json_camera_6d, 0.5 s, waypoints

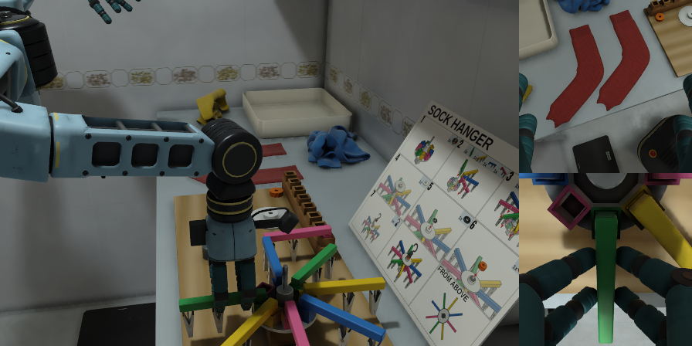R -39 173 714, -1 91 41, 18 40 -90, 11, tips 18 -13 131, 19 14 131, -19 14 131, -19 -14 131. L -330 -398 1214, 68 68 27, -14 49 -86, 112, tips 19 66 131, 19 -66 131, -19 -66 131, -19 66 131. Base. Camera 1339, 0 -91 -41
{"right": {"position": [-0.039, 0.173, 0.714], "rotation": [0.983, -0.068, 0.168, 0.181, 0.402, -0.898], "gripper": 0.011, "thumb": [0.018, -0.013, 0.131], "index": [0.019, 0.014, 0.131], "middle": [-0.019, 0.014, 0.131], "ring": [-0.019, -0.014, 0.131]}, "left": {"position": [-0.330, -0.398, 1.214], "rotation": [0.716, -0.548, -0.432, -0.144, 0.490, -0.860], "gripper": 0.112, "thumb": [0.019, 0.066, 0.131], "index": [0.019, -0.066, 0.131], "middle": [-0.019, -0.066, 0.131], "ring": [-0.019, 0.066, 0.131]}, "base": [0.000, 0.000, 0.000]}

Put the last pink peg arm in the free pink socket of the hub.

{"right": {"position": [-0.039, 0.175, 0.714], "rotation": [0.985, -0.069, 0.158, 0.172, 0.410, -0.896], "gripper": 0.025, "thumb": [0.018, -0.020, 0.131], "index": [0.019, 0.020, 0.131], "middle": [-0.019, 0.020, 0.131], "ring": [-0.019, -0.020, 0.131]}, "left": {"position": [-0.329, -0.398, 1.214], "rotation": [0.716, -0.548, -0.432, -0.144, 0.490, -0.860], "gripper": 0.112, "thumb": [0.019, 0.066, 0.131], "index": [0.019, -0.066, 0.131], "middle": [-0.019, -0.066, 0.131], "ring": [-0.019, 0.066, 0.131]}, "base": [0.000, 0.000, 0.000]}
